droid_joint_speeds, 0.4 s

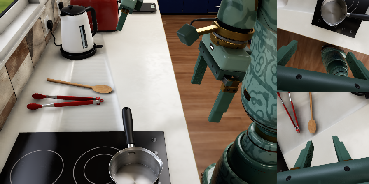R joints 114 19 -91 68 120 -109 91, 630 -133 264, 35 -8 -93, -14 -99 3, 44. L joints 142 65 -107 99 154 -131 86, 444 385 329, 16 0 -99, 8 -100 1, 110. Torso joints 339. Camera 589 805 654, -2 -80 -60, -100 2 1

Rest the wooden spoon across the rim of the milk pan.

[-0.23, -0.34, -0.14, -0.31, -1.07, 0.62, 0.16, 0.60, 0.08, 0.39, 0.10, 0.20, -0.25, -0.01, -0.05, 0.00, 0.000]
